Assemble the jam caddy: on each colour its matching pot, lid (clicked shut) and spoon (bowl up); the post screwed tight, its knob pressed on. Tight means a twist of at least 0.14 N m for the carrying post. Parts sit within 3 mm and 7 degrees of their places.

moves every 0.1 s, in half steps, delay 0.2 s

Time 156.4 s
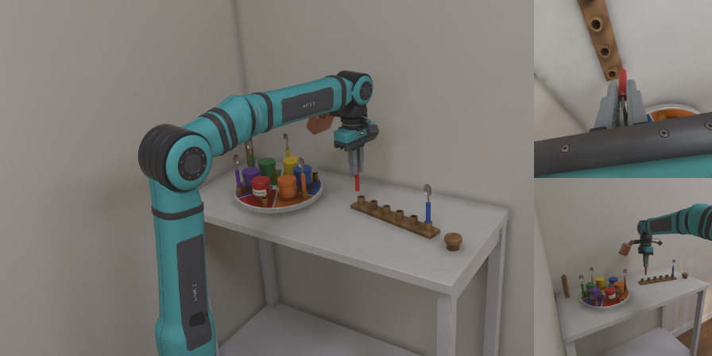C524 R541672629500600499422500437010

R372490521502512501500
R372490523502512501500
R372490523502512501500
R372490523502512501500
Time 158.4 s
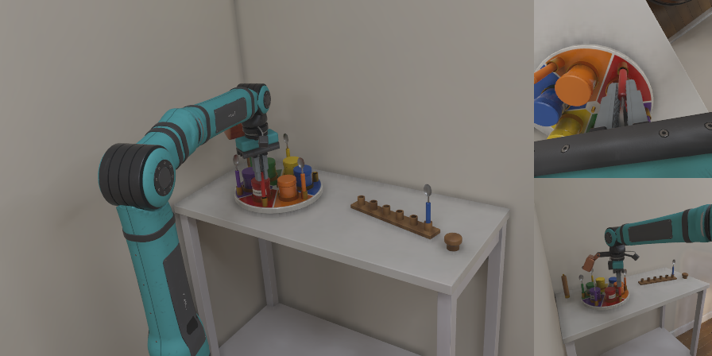C524 R481678641500600500412500452010

R499528497
R499528497
R499520497
hold
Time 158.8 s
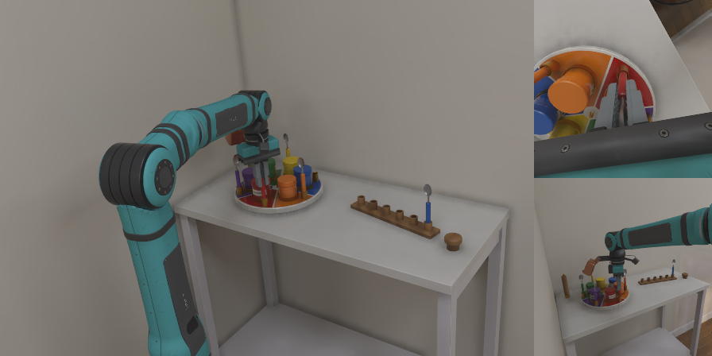C524 R481683641500600500412500452010

hold
R499500497500500500518
hold
hold
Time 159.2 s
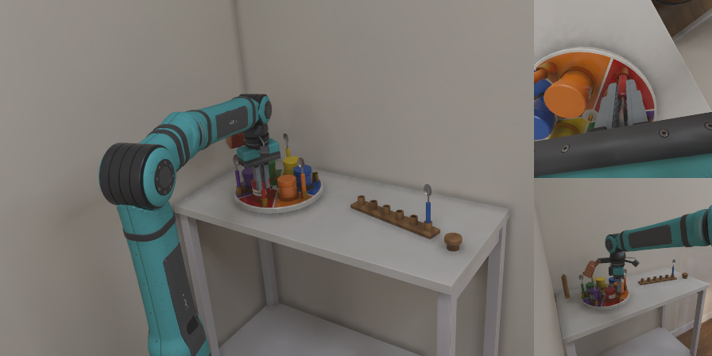C524 R481685641500600500412500452010

hold
R498494499
R498482499
R500464500
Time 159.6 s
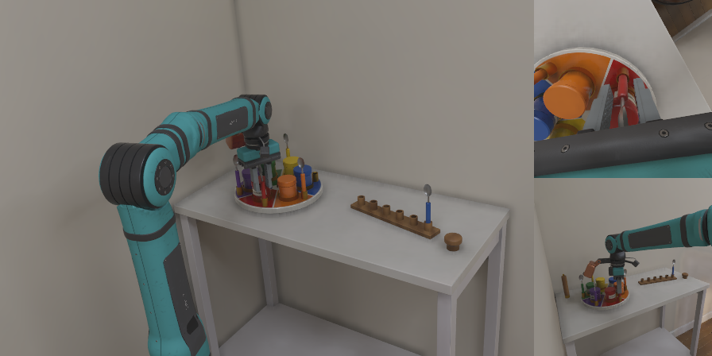C524 R481685641500600500412500452028

R501434498
R499408497
R502400496
R511408492
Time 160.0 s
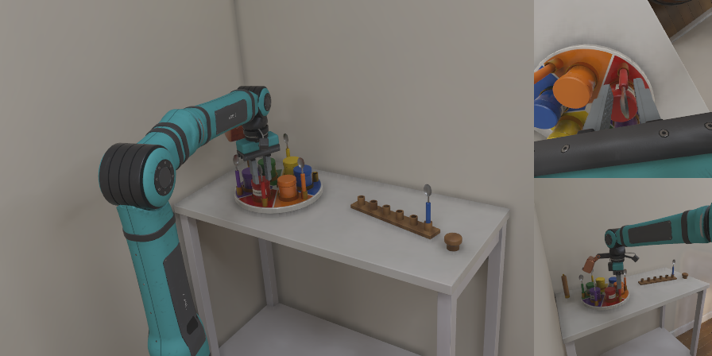C524 R481675641500600500412500452028

R541432479
R572454464500498500500
R598478451500496500500
R610490447500494500504
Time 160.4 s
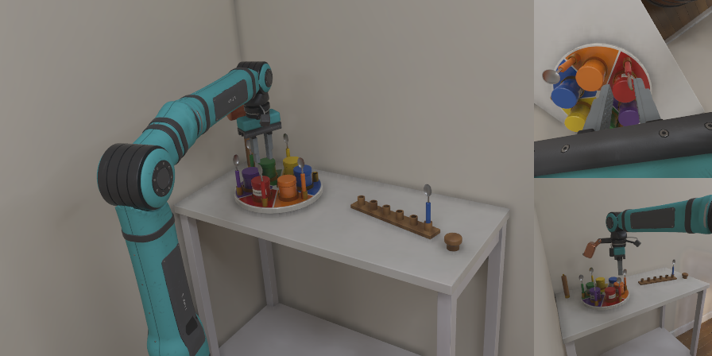C524 R486662639500600500412500452028

R614500445500492500500
R615502444498492499500
R616502443499492497500
R616500445499492497500
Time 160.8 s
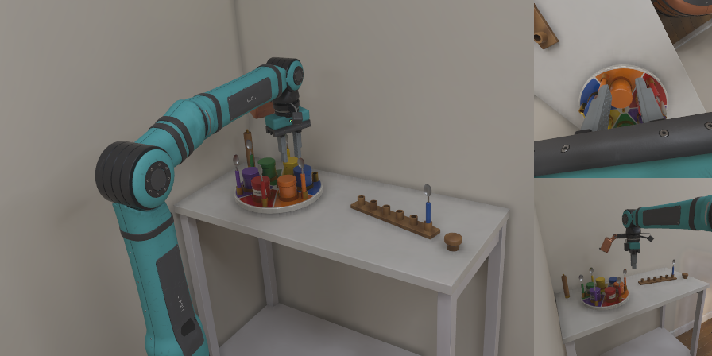C524 R508660628499600500415500448032

R616500444499492497500
R615500444498492499500
R614502444498492499500
R615500443499492497500
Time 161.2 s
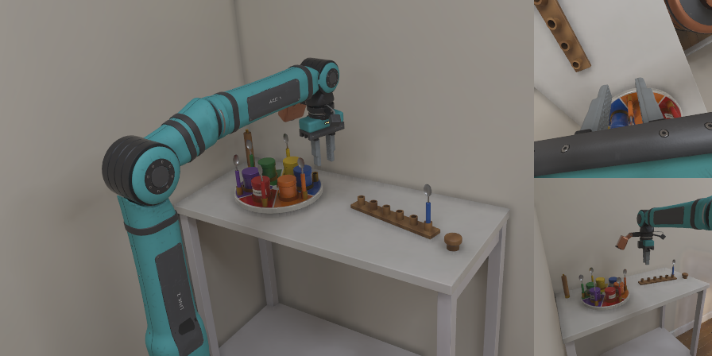C524 R530660618499600500418500443032

R614502444500492497500
R616502443500492497500
R616502445498492499500
R616500445498492499500
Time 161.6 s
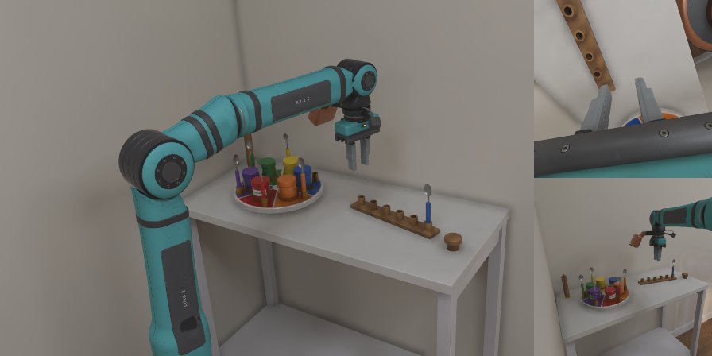C524 R549661609500600501420500439032

R613500444498492499500
R612500444498492499500
R602506450
R587512456
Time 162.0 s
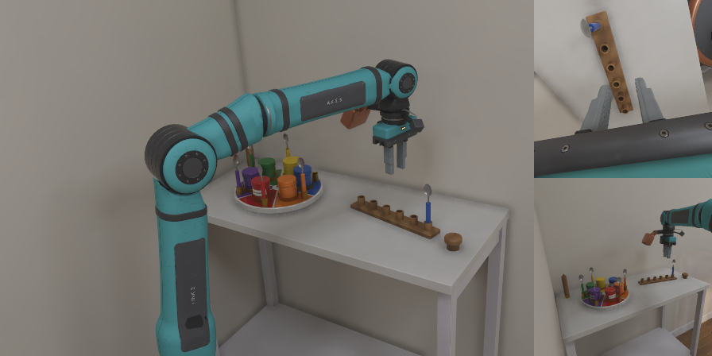C524 R573661598499600500424500435032

R558516471500498497500
R531516482
R512510492
R504504496
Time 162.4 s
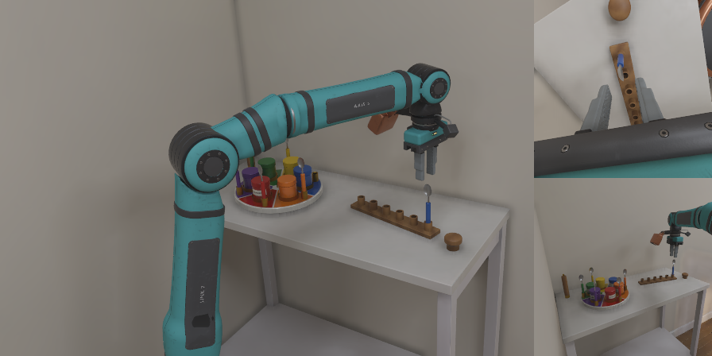C524 R586664592500600500425500434032

hold
hold
hold
R499512499
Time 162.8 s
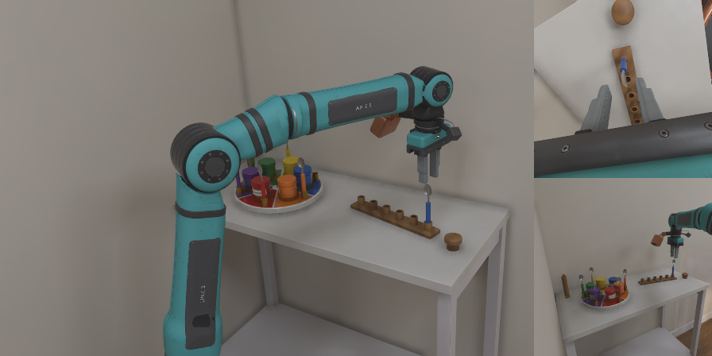C524 R586665592500600500425500434032

R497528497
R497556497
R497578497
R499584499
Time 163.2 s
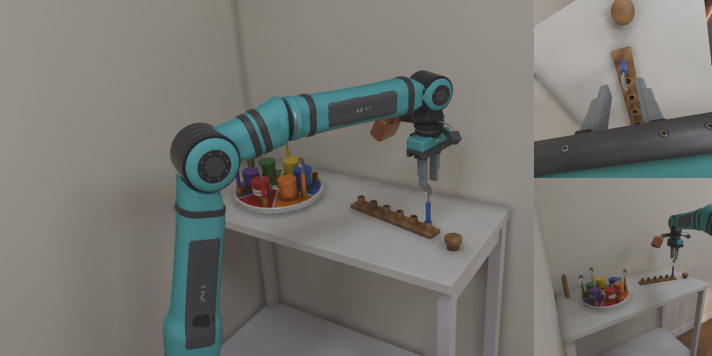C524 R586669592500600500425500434032

R499574499
R497552497
R497532497
R500514497
